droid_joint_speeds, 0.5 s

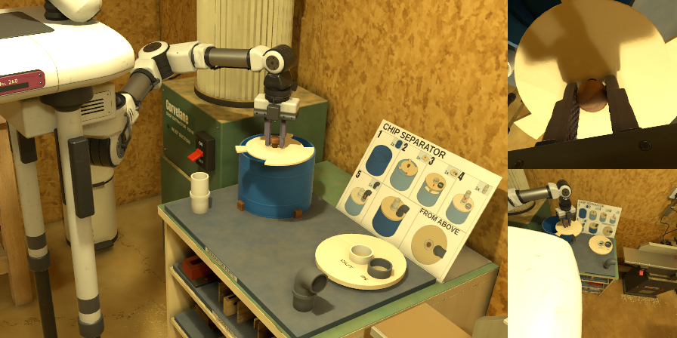R joints -42 104 76 107 72 98 76, 682 -116 268, 0 -1 -100, 58 -82 1, 27. Torso joints 632. Base. Camera -351 -1278 963, 57 69 -45, 78 -62 4

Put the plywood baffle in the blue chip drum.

[-0.08, -0.10, 0.09, -0.44, 0.18, 0.05, 0.72, 1.00, 0.000, 0.000, 0.000, 0.000]
